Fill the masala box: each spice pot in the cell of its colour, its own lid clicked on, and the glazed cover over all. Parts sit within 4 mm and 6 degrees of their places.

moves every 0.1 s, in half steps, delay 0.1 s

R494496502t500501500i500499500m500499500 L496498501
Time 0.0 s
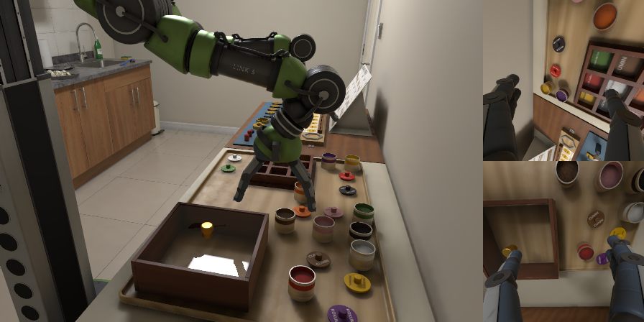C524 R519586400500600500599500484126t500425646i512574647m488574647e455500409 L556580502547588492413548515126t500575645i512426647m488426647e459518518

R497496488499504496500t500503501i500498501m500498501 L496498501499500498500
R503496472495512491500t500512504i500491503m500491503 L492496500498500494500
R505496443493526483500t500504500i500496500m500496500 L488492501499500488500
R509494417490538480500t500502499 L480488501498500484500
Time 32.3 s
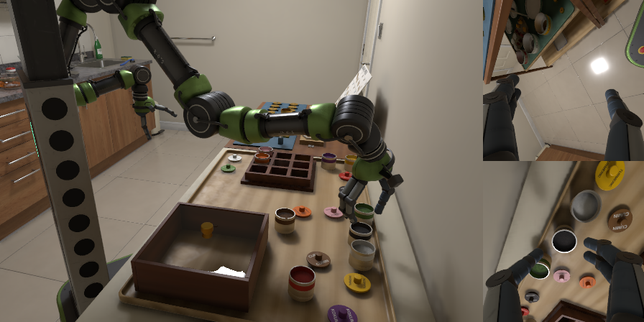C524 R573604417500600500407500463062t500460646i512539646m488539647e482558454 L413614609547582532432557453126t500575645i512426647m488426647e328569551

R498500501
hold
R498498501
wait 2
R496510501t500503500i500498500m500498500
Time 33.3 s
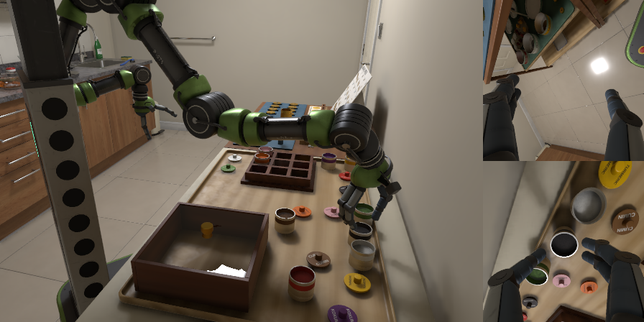C524 R572609417500600500407500463055t500464645i512536646m488536647e481558455 L413614609547582532432557453126t500575645i512426647m488426647e328569551

R498534501t500507499i500495499m500495499
R498522501t500504500i500495500m500495500
R498512501t500504500m500495500
R498504501t500499501i500496501m500501501
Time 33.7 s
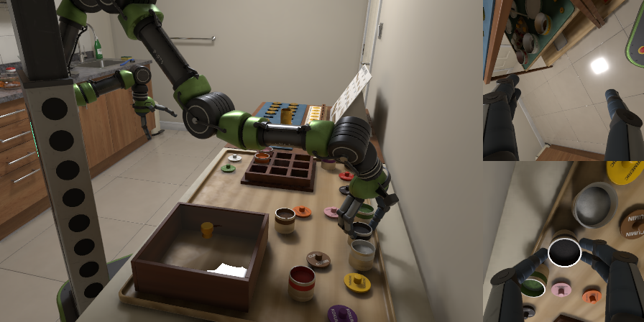C524 R573615417500600500407500463046t500469645i512531646m488532646e481558455 L413614608547582532432557453126t500575645i512426647m488426647e328569551

Rt500505499i500497499m500497499
Rt500511497i500493498m500492498
Rt500517495i500489497m500487497
hold
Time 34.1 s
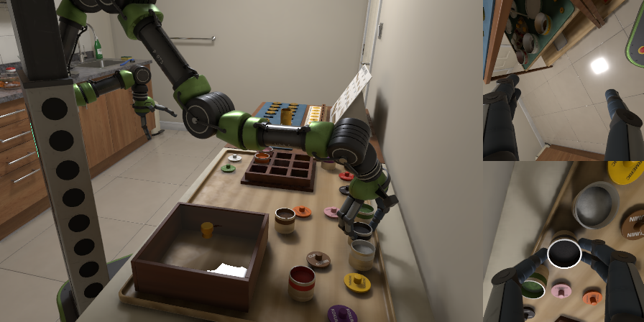C524 R573615417500600500407500463043t500470645i512530646m488531646e481558455 L413614608547582532432557453126t500575645i512426647m488426647e328569551

Rt500516496i500488497m500487497
R496490501
R496474501
R495450512500498500500
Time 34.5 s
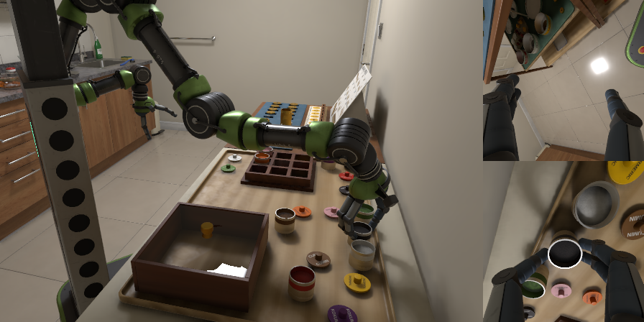C524 R572615417500600500407500463042t500471644i512530646m488531646e481558455 L413614608547582532432557453126t500575645i512426647m488426647e328569551

R490426530500494500500
R480420562500488500500
R471430594500482500500
R463448617500480500500
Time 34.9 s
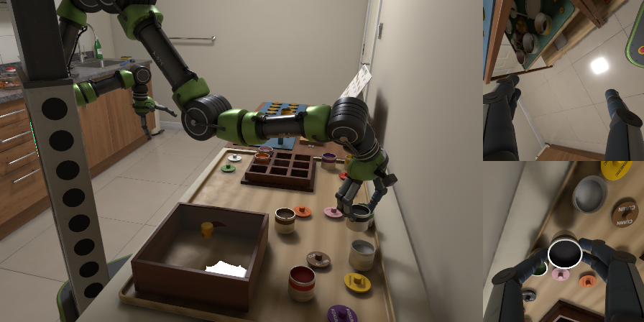C524 R571604423501600500409501460042t500471644i512530646m488531646e480560457 L413614608546582532432557453126t500575645i512426647m488426647e328569551

R458466631501478502500
R457478635501476502500
R458484637501476502500
R459486639501476502500
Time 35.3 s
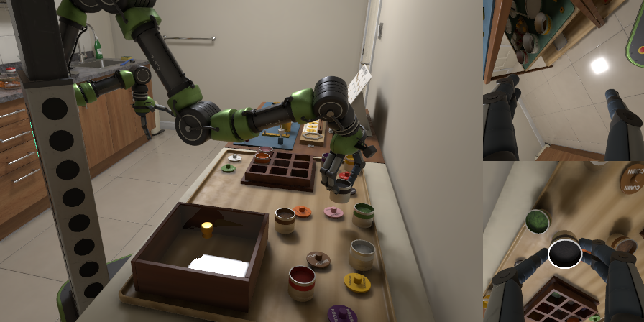C524 R565598445500600500414500448042t500471644i512530646m488531646e474567466 L413614609546582532432557453126t500575645i512426647m488426647e328569551

R457486639501476502500
R456486637502476499500
R456486637502474499500
R456486637502474499500
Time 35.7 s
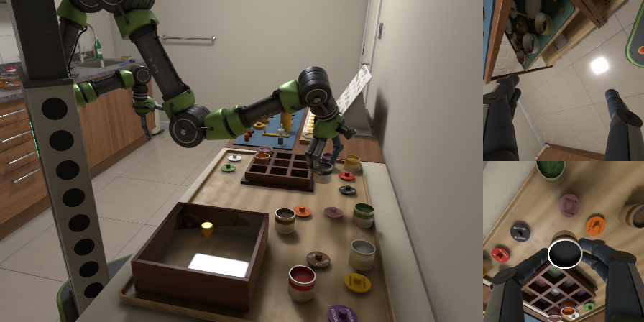C524 R558597468500600499422500437042t500471644i512530646m488531646e467572475 L413614609546582532432557453126t500575645i512426647m488426647e328569551

R456486637501476502500
R458486637501476502500
R458486637501476502500
R458484637502476499500
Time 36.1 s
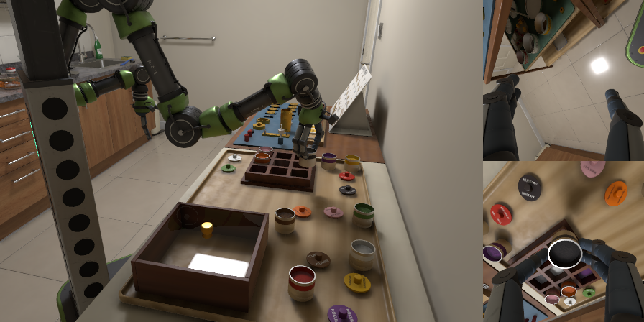C524 R551595490500600499432499426042t500471644i512530646m488531646e462575483 L413614609546582532432557453126t500575645i512426647m488426647e328569551

R456486637502476499500
R458488637502476499500
R457490635502476499500
R462498623502478499500
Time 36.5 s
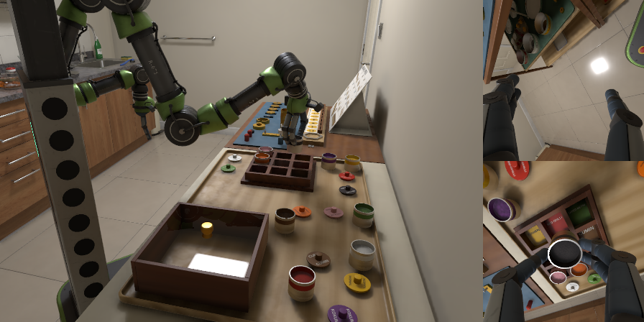C524 R545593513500600499443500418042t500471644i512530646m488531646e459576489 L413614609546582532432557453126t500575645i512426647m488426647e328569551

R466512606502482499500
R476524576501486502500
R483534542
R492532517
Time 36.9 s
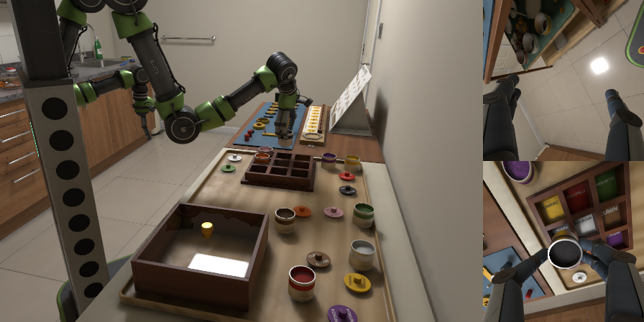C524 R540595530500600499452499412042t500471644i512530646m488531646e457576494 L413614609547582532432557453126t500575645i512426647m488426647e328569551

R497524503
R498514501
R498506501501500498500
hold
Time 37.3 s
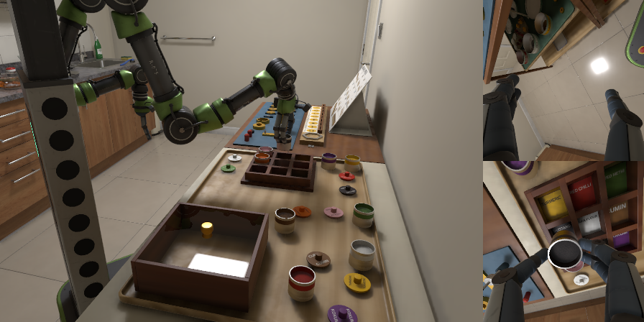C524 R539599531499600500453499412042t500471644i512530646m488531646e455577494 L413614609547582532432557453126t500575645i512426647m488426647e328569551

hold
R498498499
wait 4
R498498499
hold
